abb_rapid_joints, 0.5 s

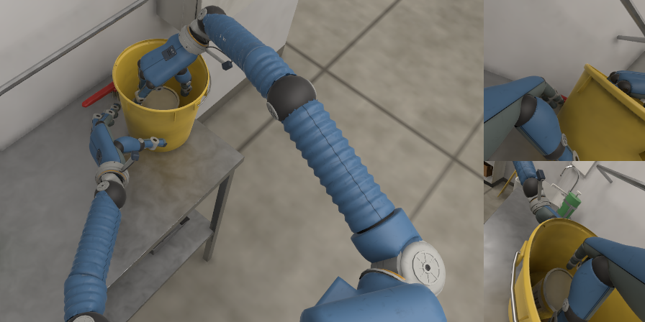R joints 109 12 -23 42 -121 69 71, 876 -440 152, 10 -4 -99, 41 91 0, 91, tips 26 -5 198, 26 154 200, 11 70 119, -19 65 107. L joints 73 -4 83 48 20 8 -42, 875 -334 104, 6 -90 -42, -100 -7 0, 154, tips 27 17 196, 37 -167 198, 7 -168 200, -22 -169 194. Torso joints 316. Camera 161 358 1480, 24 -50 -83, -77 -62 15
T_ROB_R: MoveAbsJ [109.1,12.4,-22.7,41.8,-120.8,69.3,70.7], vmax, fine, tool0;
T_ROB_R: g_MoveTo 91.3;
T_ROB_R: Set_thumb [26.0,-5.0,197.7];
T_ROB_R: Set_index [25.9,154.4,199.8];
T_ROB_R: Set_middle [10.8,70.1,119.4];
T_ROB_R: Set_ring [-18.5,64.5,106.9];
T_ROB_L: MoveAbsJ [73.4,-4.0,83.0,47.9,20.0,8.3,-42.4], vmax, fine, tool0;
T_ROB_L: g_MoveTo 153.6;
T_ROB_L: Set_thumb [26.5,17.3,196.4];
T_ROB_L: Set_index [37.0,-167.1,198.5];
T_ROB_L: Set_middle [7.0,-167.7,199.5];
T_ROB_L: Set_ring [-22.0,-168.6,193.7];
Set_torso [315.8];

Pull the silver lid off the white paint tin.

T_ROB_R: MoveAbsJ [108.7,12.4,-22.5,42.5,-120.3,68.3,69.7], vmax, fine, tool0;
T_ROB_R: g_MoveTo 90.0;
T_ROB_R: Set_thumb [26.0,-3.0,197.7];
T_ROB_R: Set_index [25.9,153.3,199.8];
T_ROB_R: Set_middle [10.8,70.0,119.5];
T_ROB_R: Set_ring [-18.5,64.5,107.0];
T_ROB_L: MoveAbsJ [73.2,-4.5,83.3,47.3,19.6,8.6,-42.4], vmax, fine, tool0;
T_ROB_L: Set_index [37.1,-167.0,198.5];
T_ROB_L: Set_middle [7.1,-167.7,199.6];
